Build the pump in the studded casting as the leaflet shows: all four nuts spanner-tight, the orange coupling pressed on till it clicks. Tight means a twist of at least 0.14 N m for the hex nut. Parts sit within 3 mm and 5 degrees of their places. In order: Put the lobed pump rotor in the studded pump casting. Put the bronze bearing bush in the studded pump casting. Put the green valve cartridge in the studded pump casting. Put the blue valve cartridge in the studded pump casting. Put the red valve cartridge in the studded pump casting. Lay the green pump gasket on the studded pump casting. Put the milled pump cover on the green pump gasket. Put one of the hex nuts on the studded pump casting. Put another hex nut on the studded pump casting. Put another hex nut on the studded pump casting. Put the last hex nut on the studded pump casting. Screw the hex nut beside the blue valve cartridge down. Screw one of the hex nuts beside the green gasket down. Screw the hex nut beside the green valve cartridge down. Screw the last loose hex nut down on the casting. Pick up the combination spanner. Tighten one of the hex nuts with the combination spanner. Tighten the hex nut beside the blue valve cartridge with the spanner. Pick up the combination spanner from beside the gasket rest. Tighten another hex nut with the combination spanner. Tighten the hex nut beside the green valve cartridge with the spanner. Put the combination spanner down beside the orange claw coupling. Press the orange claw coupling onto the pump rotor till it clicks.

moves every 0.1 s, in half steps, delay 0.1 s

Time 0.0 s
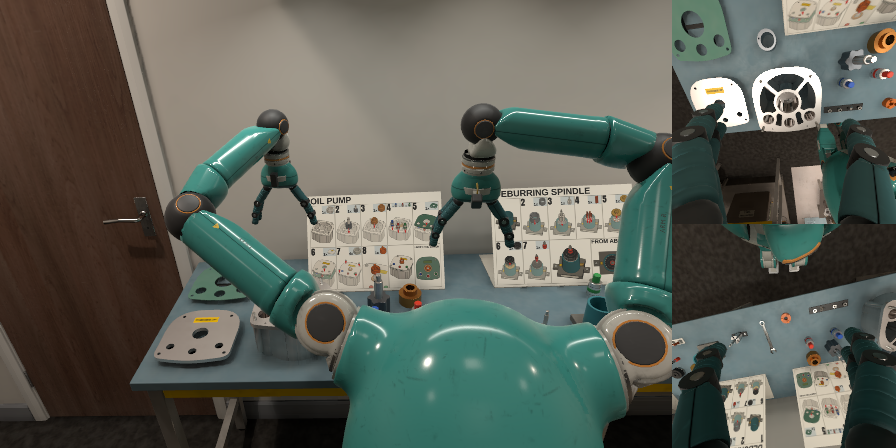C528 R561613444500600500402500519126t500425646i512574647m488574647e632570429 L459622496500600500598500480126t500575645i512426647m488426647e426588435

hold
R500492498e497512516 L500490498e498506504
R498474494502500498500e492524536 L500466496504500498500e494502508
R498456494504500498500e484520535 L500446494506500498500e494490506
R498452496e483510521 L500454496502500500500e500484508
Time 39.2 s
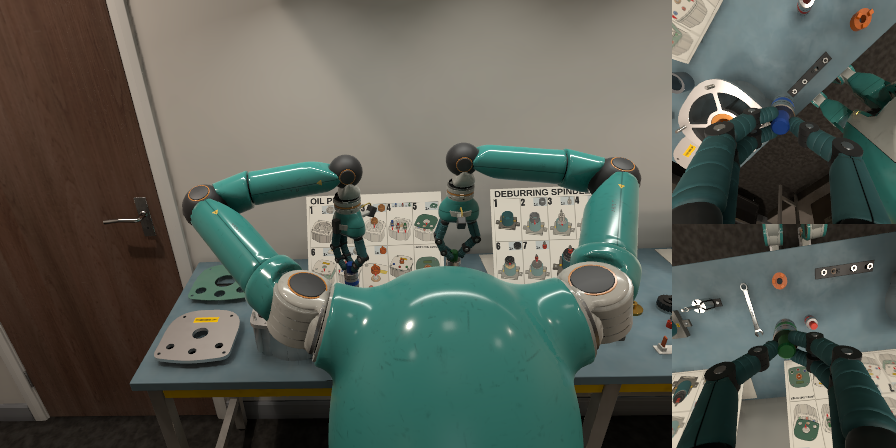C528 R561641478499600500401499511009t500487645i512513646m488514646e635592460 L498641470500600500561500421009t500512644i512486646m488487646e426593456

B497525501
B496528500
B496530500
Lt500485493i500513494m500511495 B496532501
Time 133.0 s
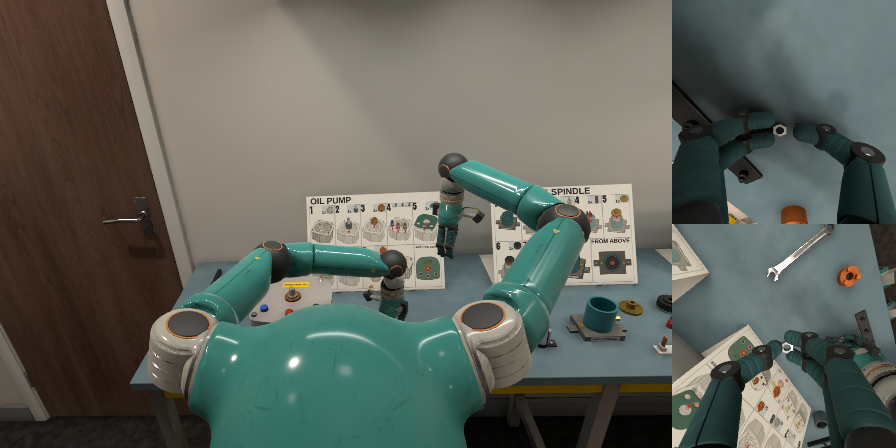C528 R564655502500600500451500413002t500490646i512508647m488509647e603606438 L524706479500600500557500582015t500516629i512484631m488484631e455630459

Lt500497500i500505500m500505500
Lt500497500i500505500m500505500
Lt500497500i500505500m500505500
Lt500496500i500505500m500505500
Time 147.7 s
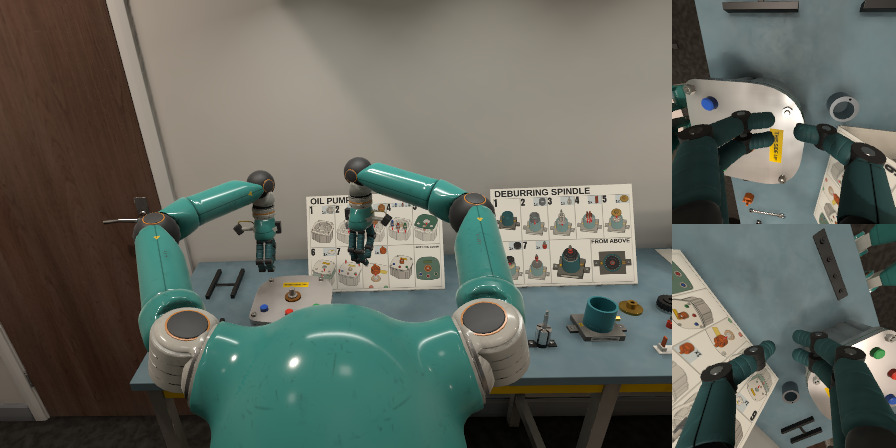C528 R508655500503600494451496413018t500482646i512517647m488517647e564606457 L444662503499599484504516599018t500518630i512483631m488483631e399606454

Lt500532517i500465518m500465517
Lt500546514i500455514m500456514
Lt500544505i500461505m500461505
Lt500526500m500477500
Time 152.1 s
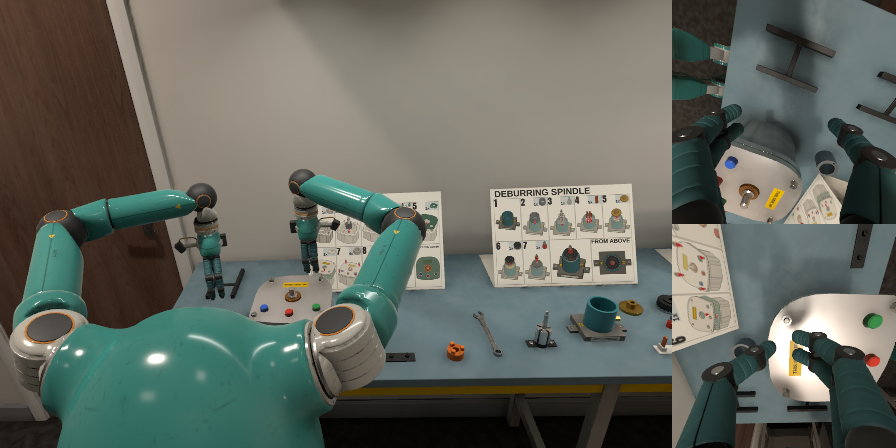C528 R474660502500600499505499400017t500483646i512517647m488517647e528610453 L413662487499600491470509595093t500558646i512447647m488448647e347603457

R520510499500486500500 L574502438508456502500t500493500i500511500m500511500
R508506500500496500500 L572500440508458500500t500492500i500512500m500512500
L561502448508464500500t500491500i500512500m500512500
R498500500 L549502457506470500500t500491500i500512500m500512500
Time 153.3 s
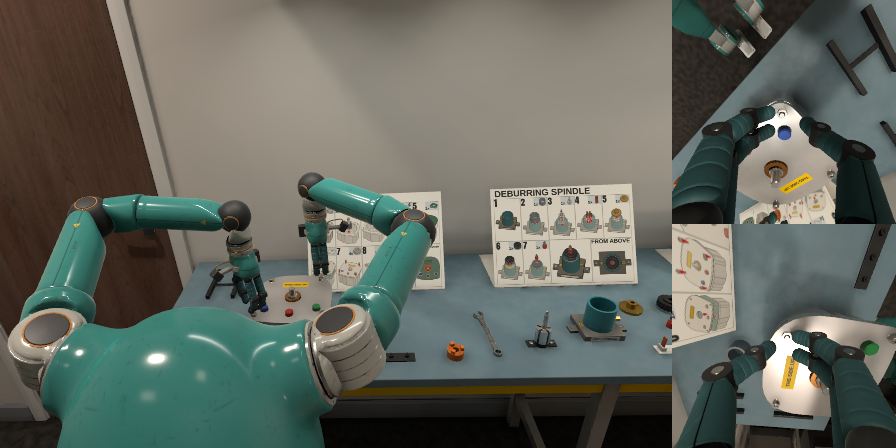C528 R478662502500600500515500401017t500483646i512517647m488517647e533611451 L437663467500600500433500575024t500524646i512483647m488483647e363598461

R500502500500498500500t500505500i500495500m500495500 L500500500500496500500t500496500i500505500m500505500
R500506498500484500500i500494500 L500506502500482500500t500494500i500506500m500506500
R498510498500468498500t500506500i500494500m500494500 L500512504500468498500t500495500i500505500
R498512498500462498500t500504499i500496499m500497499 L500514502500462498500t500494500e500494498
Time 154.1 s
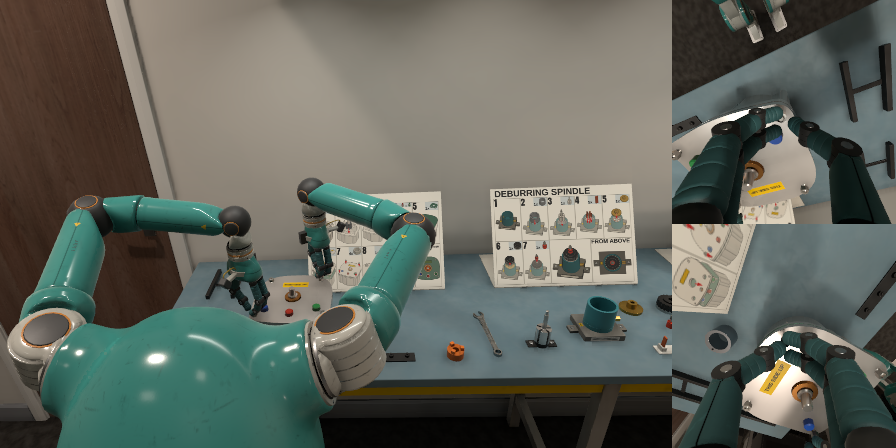C528 R478666501500600500551500414000t500493644i512507646m488508645e533613452 L437666467500600500410500544002t500512644i512492646m488492646e363597460

R500514500 L500514500t500492497i500506497m500507497
R500514500 L500514500t500500501i500498501m500499501
R500512500500508500500 L498514502500508500500m500496501
R502512500500546500500 L498514502500544502500t500503502i500496502
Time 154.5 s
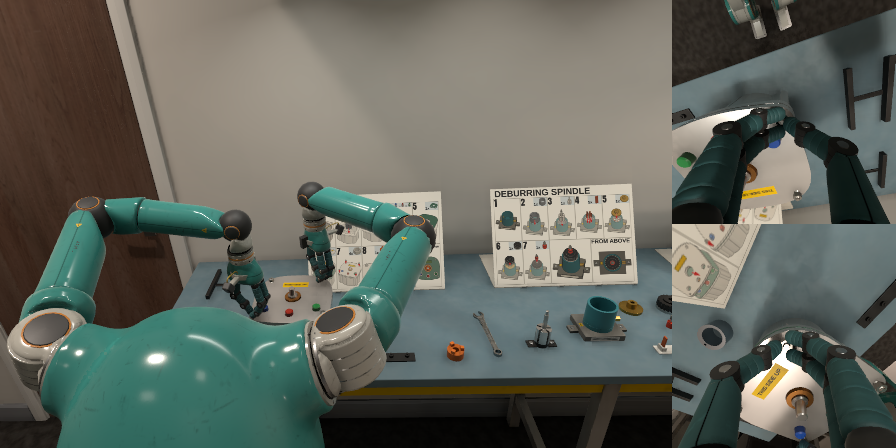C528 R477668501500600500556500417003t500489646i512509647m488509647e533615452 L437668467501600501408500538000t500509644i512493645m488494646e363598461

R504508502500586500500e504498498 L500512502500584502500t500502501m500496501
R504506500500604500500e504494498 L502508502500604500500m500497501
R504506500500610500500 L502508502500610500500t500501501
R504506500500610500500i500500499 L502508502502610500500
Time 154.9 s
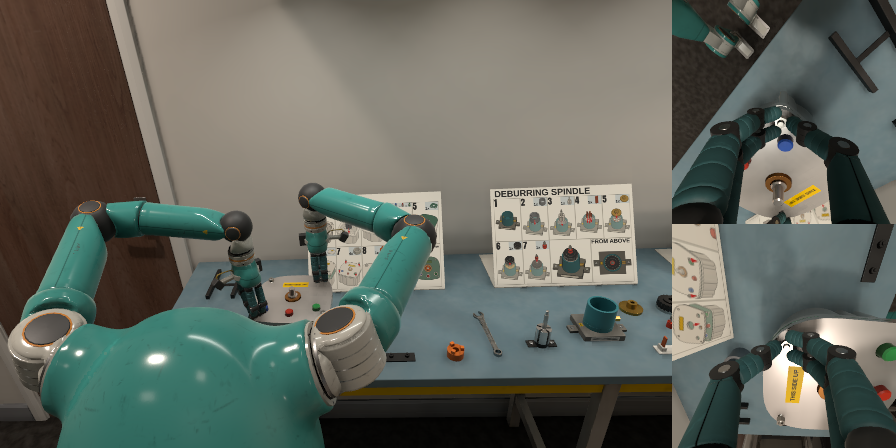C528 R478669501500600500497500400004t500489646i512510647m488510647e533614451 L437669467501600500446500584004t500511645i512489647m488490647e363601461

R504506500500610500500 L502508502502610500500
R504506498502610500500e504496498 L502508500500610500500i500501500
R502506498502610500500 L502508500500610500500m500499500
R502504498500610500500 L502508498500610500500m500500501e504508502
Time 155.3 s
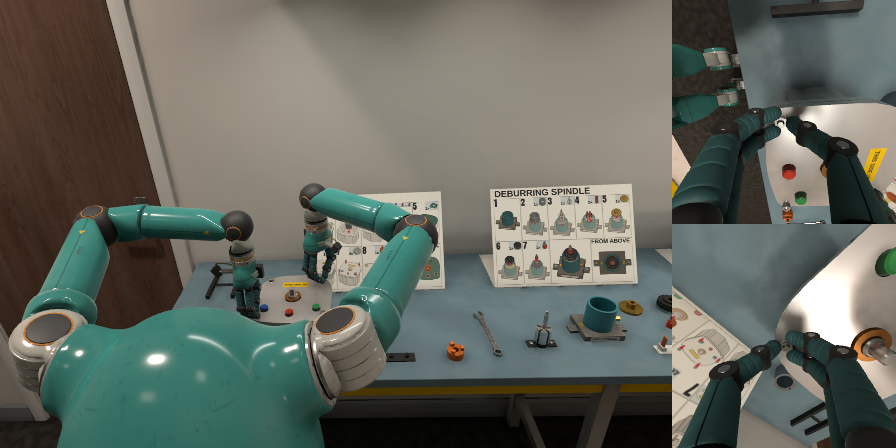C528 R478669501500600501425501434004t500488646i512510646m488510646e534614451 L438669467501600500524500597004t500511646i512489647m488489647e363604462

R502504498500610500500t500502499 L502508498500610500500m500501500
R502504498500612500500i500500501e502496498 L502508498502610500500i500502500
R500504498500610500500 L500508498502610500500
R498504498500610502500t500506498m500499500 L500508498500610500500
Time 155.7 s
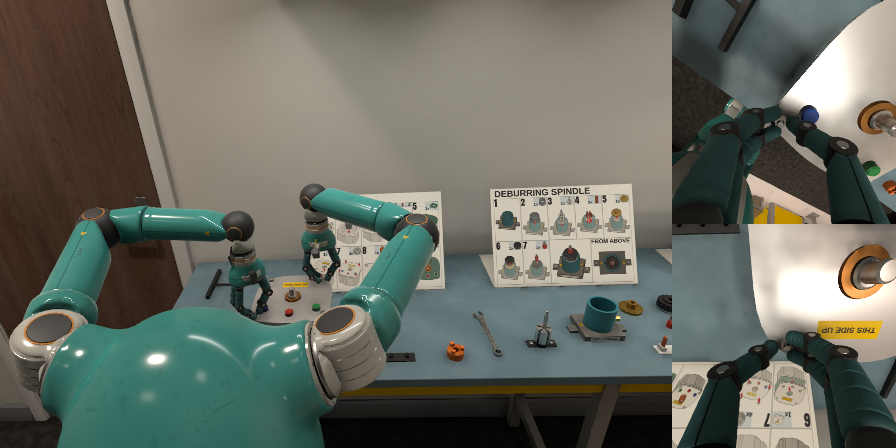C528 R479669501500600501400500509007t500485647i512510646m488510646e534613451 L439669467501600501587499550003t500511646i512490647m488490647e364606463

R494504494500610502500t500507497e500496498 L498508498500610502500
R492504496500610502500t500511497 L498508496502610500500
R489506489498612502500t500512496 L496508496500610500500
R481506485498612504500t500511496i500496499m500498499e496498504 L494508496500610500500
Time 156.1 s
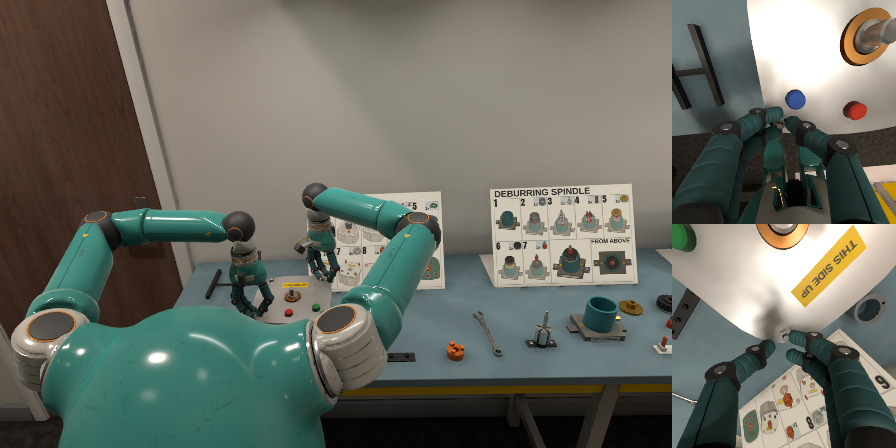C528 R481669502501600502438499578012t500482648i512512647m488509646e535612450 L439669467501600500596499471002t500510646i512491647m488491646e364608463

R471506484498612504500t500512495i500494498m500495498e494496504 L494508498502610500500
R465504486498610506500t500511495i500493498m500494498e490498505 L494508500502610500500
R466502492500610506500t500505497i500496499e492498506 L494508502502610500500i500499500
R486504497500610502500t500501500i500494499m500499500e496498502 L496508502500608500500t500502500
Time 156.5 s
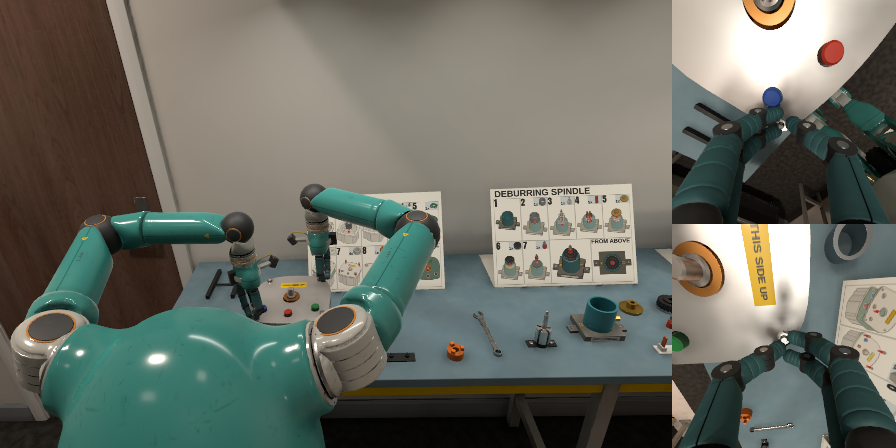C528 R479669500501600500515499599000t500494643i512512647m488505645e534611450 L438669466501600500545500411002t500511646i512492647m488490647e363610463

R486506501502610502500i500494498e494500504 L496508502500610500500
R486506505502610502500t500502500e494498504 L496508504502610500500i500498501
R487506509502610502500t500502499e494498504 L496508504502610500500i500498501
R491506511502610502500t500502499m500501500e492496504 L496508506500610500500i500499500
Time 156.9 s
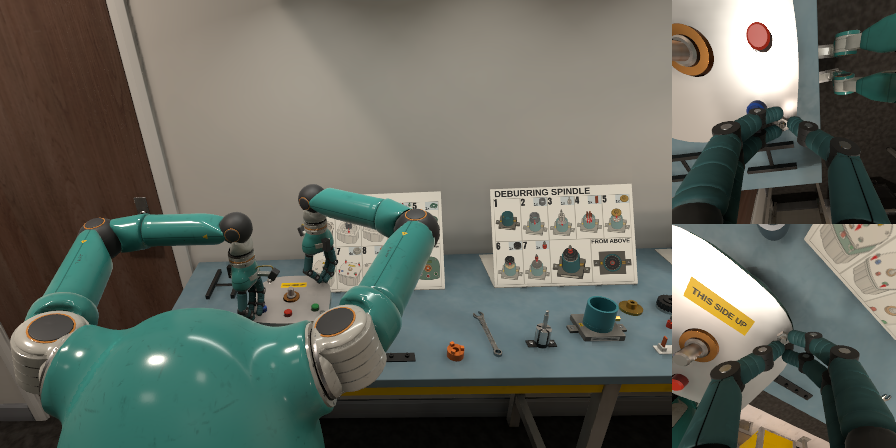C528 R478669499501600500582499557000t500492644i512512647m488505645e534610451 L438669465500600501467501406004t500512645i512491647m488491646e363612463

R495506512502610502500t500501500i500495499 L496508506500610500500t500499500
R499508510502612500500 L498508504500610500500t500498500
R504508506500602500500t500501500i500497499m500499500 L500506504500602502500t500497499m500499501e500502500
R504500504500564500500t500500501i500498499 L500498504500564502500t500494497i500503499m500502499
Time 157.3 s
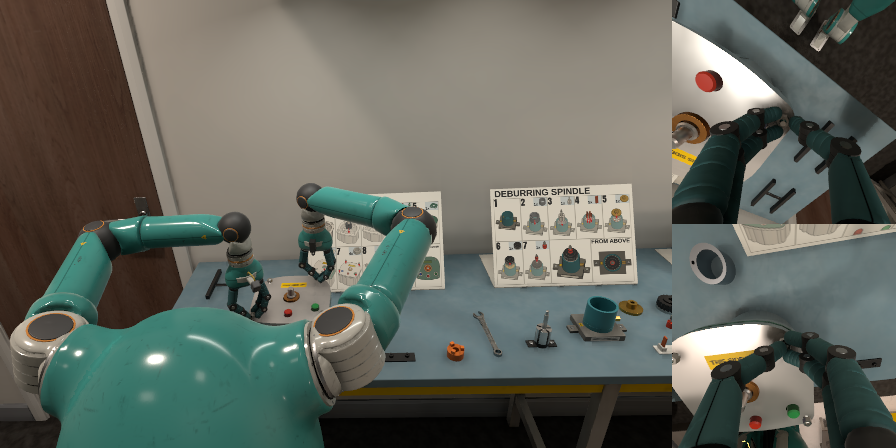C528 R477669500500600501598500479000t500494643i512508646m488506645e533609451 L437669466501600500409501459006t500514646i512490646m488492646e362614463

R504494504500516500500t500499501i500499499m500500501 L500492502500516500500t500491496i500506498m500504498
R504490502498458500500t500498501i500501500m500501500 L502488500500458500500t500492497i500507498
R502488498498410498500t500498501m500502501 L502486498500410500500t500492497i500509497m500504499
R500494496500390498500t500498501i500502501e500496500 L502494498498388500500t500497499i500502499m500500501
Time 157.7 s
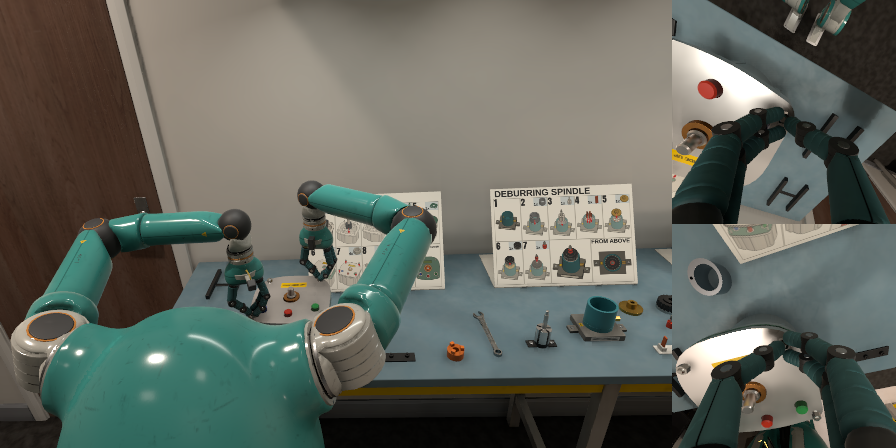C528 R477667501500600500599500485000t500492644i512507645m488506646e533609451 L437667466500600500411500454000t500508644i512493645m488495644e362612463

R500500496500386500500t500497501i500502501m500504501 L502500498498384500500t500504502i500496502m500495502
R500502498498384500500m500503501 L502502498498386500500
R502502498498384500500 L504500498498386500500e504486498
R502502498498384500500 L502502500498384502500
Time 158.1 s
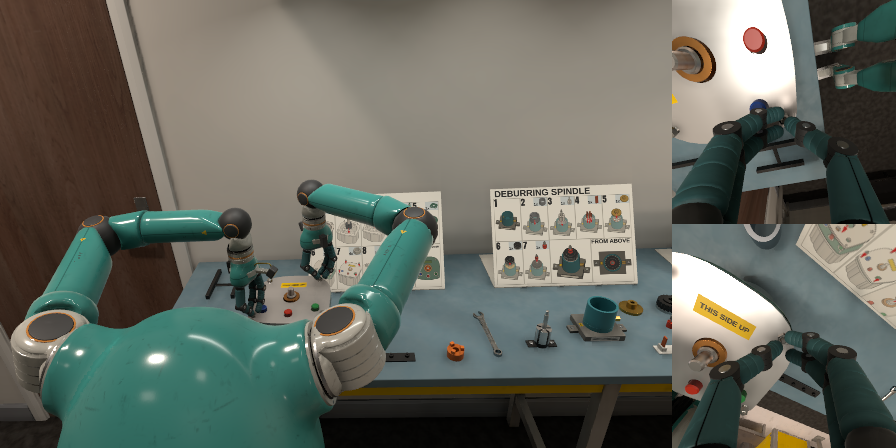C528 R477666500500600500575500566002t500490645i512509646m488509647e534609451 L438667466501600500478500403001t500510645i512492646m488492646e363610463

R504500498498384500500 L502500500500384502500
R502502500498384500500e502502500 L504502500500384500500
R502502500500384500500 L504500502500384500500
R502502500500384500500 L500502502498384500500e500486498
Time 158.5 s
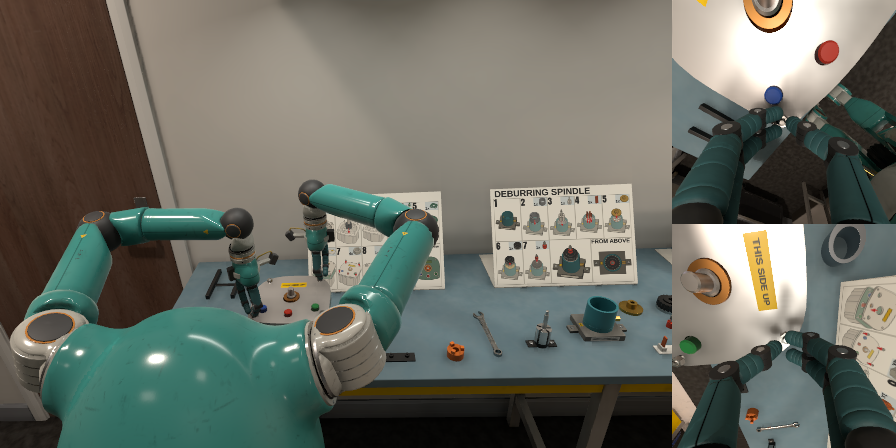C528 R478667500500600500499500600003t500489645i512509646m488509647e534611451 L438667466500600500560500420002t500510645i512491647m488491646e364608463

R502500502500384500500 L502502502498384500500
R502500502498386498500 L502500502498384500500
R502502502498384498500e498502502 L500502504500384500500
R502502502498384500500 L500500504500384500500
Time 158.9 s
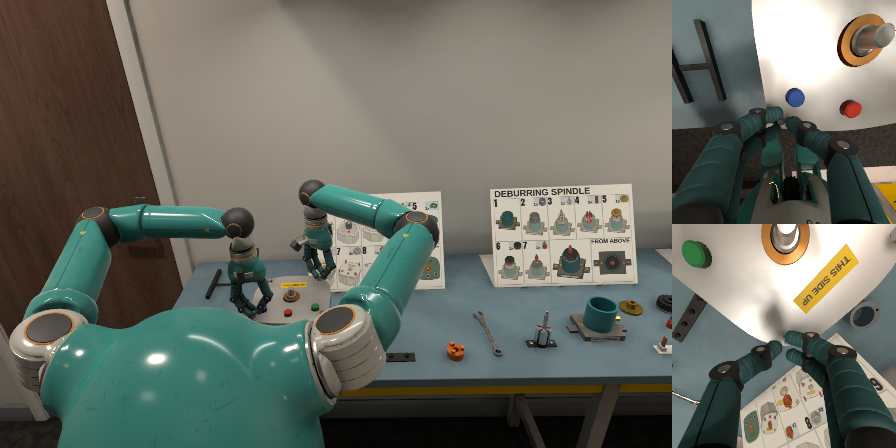C528 R478666500500600500423500563003t500489645i512509646m488509647e534612451 L438667467500600500600500495002t500510645i512491647m488491646e364605462

R502502502498384500500 L500500502498384500500
R500502502500384500500 L498500502498384500500e500484496
R500500504500384500500 L498502502500384500500
R500500504500384500500e496498502 L498502502500384500500
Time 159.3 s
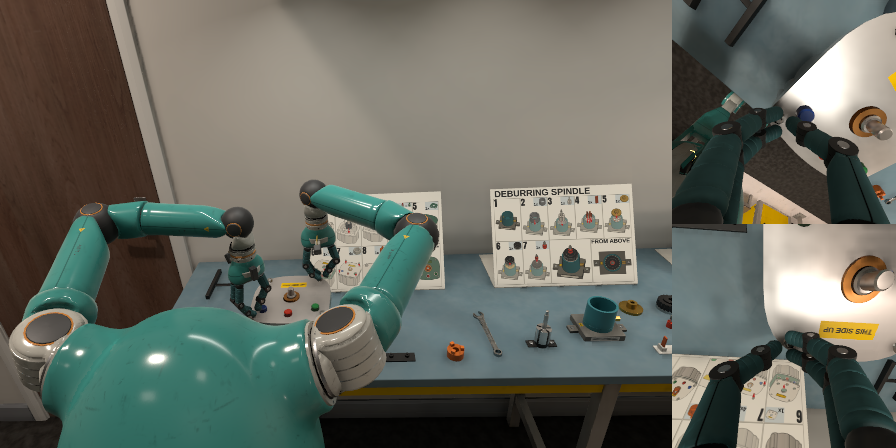C528 R479667501500600500402500481003t500489645i512509646m488509647e534613451 L438667467500600500568500573002t500510645i512491647m488491646e364602462

R498502502498392498500 L496502502498392500500
R498500502500434498500 L498498502498434500500
R500500500500476500500 Li500499500
L502500498500496500500
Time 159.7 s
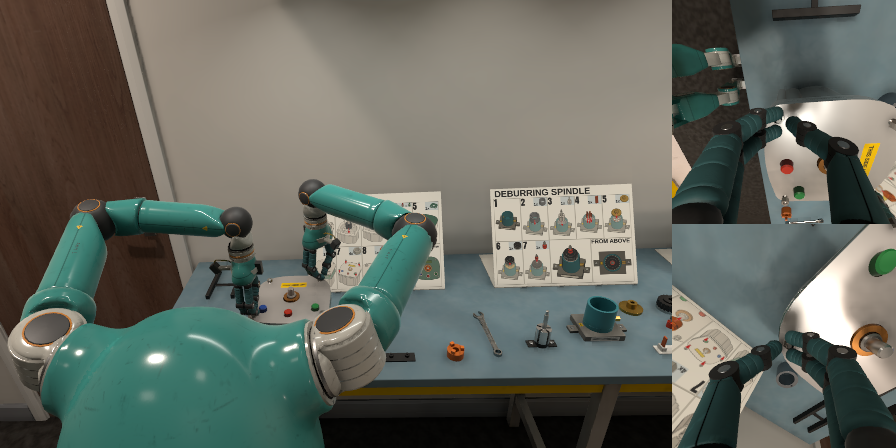C528 R478667501501600500431501427003t500489645i512509646m488509647e534613451 L437667468500600500512500599002t500510645i512491647m488491646e364600461

hold
R500502500
hold
hold
R498500500500452500500 L498502500500452500500
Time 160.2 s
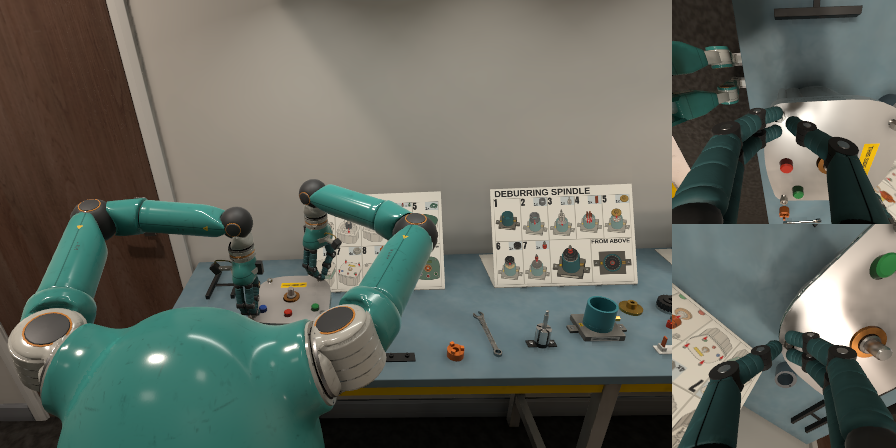C528 R479667501500600500432500427003t500489645i512509646m488509647e534613451 L438667467501600500512500599002t500510645i512491647m488491646e364600461

R498500500498404500500 L498502500498404500500
R498500500498386500500e498500502 L498500500498386500500e502480494
R498502502500392500500 L498500500498392500500
R498500500500432500500 L498500498500434500500
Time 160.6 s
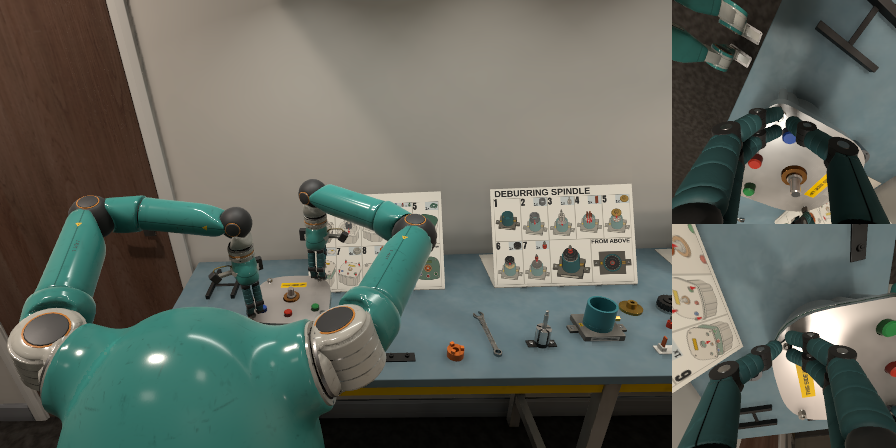C528 R478667501500600500492500400003t500489645i512509646m488509647e533614451 L437667467501600500447500585002t500510645i512491646m488491646e364597461

L498500500500476500500
hold
hold
R496506502 L498508496
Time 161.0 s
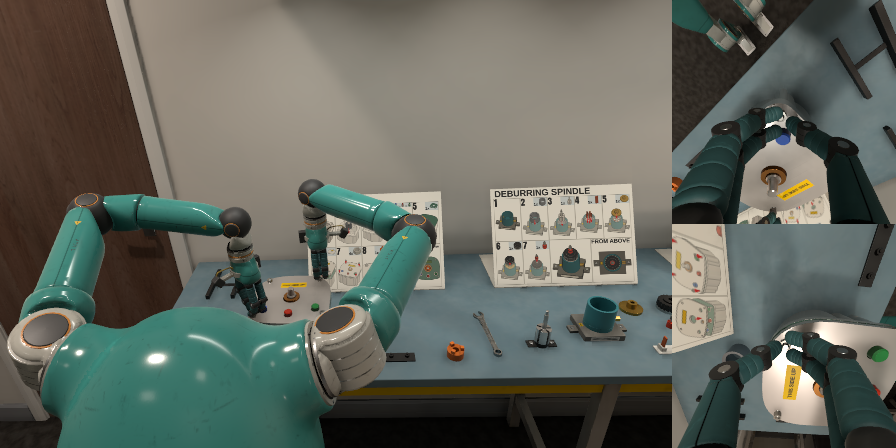C528 R478667501500600500512500401003t500489645i512509646m488509647e533614451 L437667467501600500431500573002t500510645i512491646m488491646e364596460

R492512502 L496514494
R492516500 L494518496
R496514500500506500500 L494520498500508502500
R500508500500544500500 L496518500500544502500i500495503
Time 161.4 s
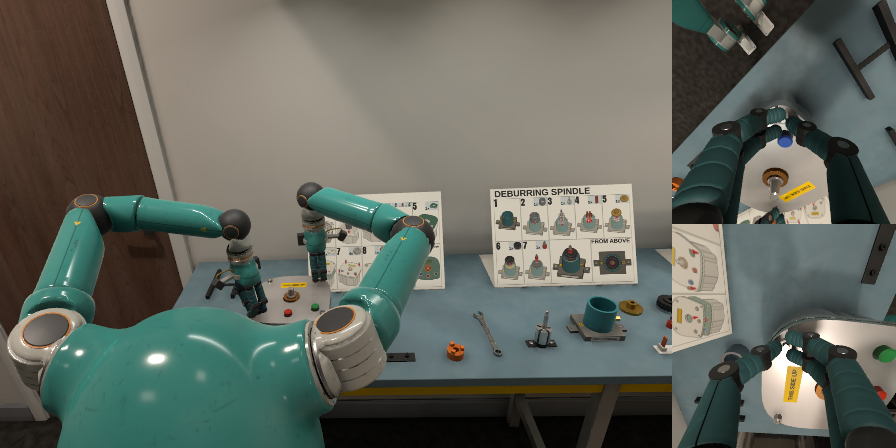C528 R477669501500600500511500401003t500489645i512509646m488510647e532615452 L437668466501600500432501573001t500511645i512494644m488491646e363596460

R502506500500584500500 L496518502500584502500i500494504
R502506500500604500500e504496498 L496518502502604502500i500492505
R502506500500608500500t500502500i500500501 L498518502502610502500i500491506
R502506500500608500500 L498518502500610502500i500490507e502516504
